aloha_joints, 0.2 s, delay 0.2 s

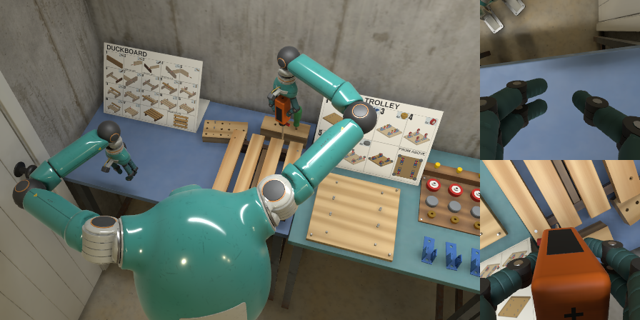R joints 101 89 -84 99 109 -92 -4, 425 -387 284, -2 1 -100, 83 56 -1, 35, tips 0 -23 143, 12 29 147, -12 29 147. L joints 64 58 -54 110 -100 95 111, 420 201 118, 0 0 -100, 66 75 0, 24, tips 0 21 146, 12 -20 147, -12 -20 146. Torso joints 489. Base. Camera -590 16 1483, 57 -14 -81, -24 -97 -1
[1.120, 1.006, -0.940, 1.923, -1.752, 1.665, 1.945, 0.19, 0.000, 0.021, 0.146, 0.012, -0.020, 0.147, -0.012, -0.020, 0.146, 1.756, 1.560, -1.474, 1.720, 1.897, -1.603, -0.073, 0.28, 0.000, -0.023, 0.143, 0.012, 0.029, 0.147, -0.012, 0.029, 0.147, 0.489, 0.000, 0.000, 0.000]

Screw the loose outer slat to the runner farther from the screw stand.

[1.119, 1.007, -0.940, 1.924, -1.752, 1.665, 1.945, 0.04, 0.000, 0.008, 0.142, 0.012, -0.010, 0.145, -0.012, -0.011, 0.144, 1.764, 1.315, -1.442, 1.570, 1.876, -1.583, 0.007, 0.16, 0.000, 0.011, 0.125, 0.012, -0.003, 0.135, -0.012, -0.004, 0.134, 0.489, 0.000, 0.000, 0.000]
